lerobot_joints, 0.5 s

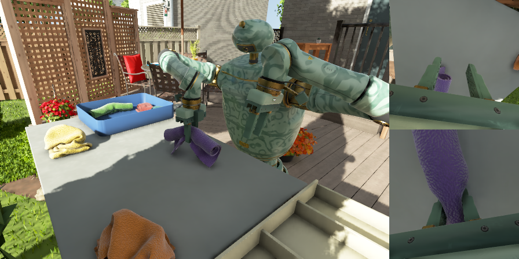R joints 129 6 -104 88 -98 96 129, 516 29 880, 0 0 -100, -98 -18 0, 24. L joints 125 65 -78 120 147 -121 14, 482 270 977, 17 -13 -98, 98 10 16, 45. Torso joints 150. Base. Camera 975 620 1232, -58 -72 -39, -78 62 1
{"right_j1.pos": 129.1, "right_j2.pos": 5.7, "right_j3.pos": -103.7, "right_j4.pos": 88.2, "right_j5.pos": -98.0, "right_j6.pos": 95.8, "right_j7.pos": 128.9, "right_grip.pos": 22, "left_j1.pos": 124.7, "left_j2.pos": 65.1, "left_j3.pos": -77.8, "left_j4.pos": 119.7, "left_j5.pos": 146.7, "left_j6.pos": -120.5, "left_j7.pos": 14.3, "left_grip.pos": 41, "t1.pos": 150.4, "forward.pos": 0.0, "left.pos": 0.0, "turn_left.pos": 0.0}

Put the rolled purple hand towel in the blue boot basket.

{"right_j1.pos": 135.2, "right_j2.pos": 15.8, "right_j3.pos": -103.1, "right_j4.pos": 95.0, "right_j5.pos": -95.6, "right_j6.pos": 100.0, "right_j7.pos": 117.7, "right_grip.pos": 18, "left_j1.pos": 124.7, "left_j2.pos": 65.1, "left_j3.pos": -77.8, "left_j4.pos": 119.7, "left_j5.pos": 146.7, "left_j6.pos": -120.5, "left_j7.pos": 14.3, "left_grip.pos": 41, "t1.pos": 150.4, "forward.pos": 0.0, "left.pos": -0.1, "turn_left.pos": 0.0}
